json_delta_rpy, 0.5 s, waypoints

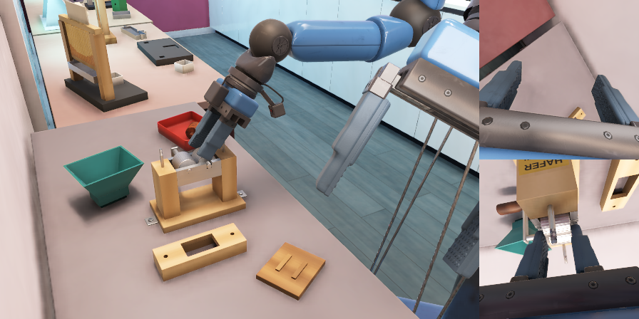R 544 -128 133, 61 14 -78, -22 97 1, 33. L 473 339 321, 56 18 -81, 75 -53 40, 94. Base. Camera 631 536 504, -20 -84 -51, -97 24 -1

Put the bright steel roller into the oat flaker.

{"right": {"position": {"x": 0.2, "y": 0.0, "z": -0.3}, "rotation": {"roll": 0.1, "pitch": 0.0, "yaw": 0.0}, "grip": 0.55}, "base": {"forward": 0.1, "left": 0.0, "turn_left": 0.0}}
